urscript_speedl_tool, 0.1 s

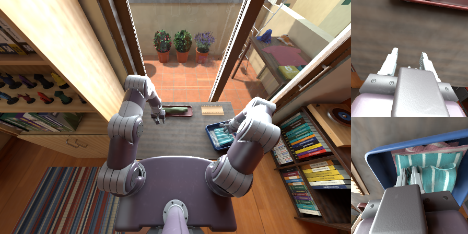R 405 859 414, -4 99 13, 24 13 -96, 14. L -124 790 464, 0 100 0, 100 0 -8, 55. Base. Head 0 57. Camera 895, 0 84 54, 100 0 0

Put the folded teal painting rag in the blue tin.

speedl(in_tool([0.001, 0.001, 0.005, -0.04, -0.02, 0.02]), a=5) # right
rq_move(225) # right
speedl(in_tool([0.000, 0.000, 0.000, 0.00, 0.00, 0.00]), a=5) # left
rq_move(105) # left
set_base([0.000, 0.000, 0.00])
set_head([0.00, 0.00])
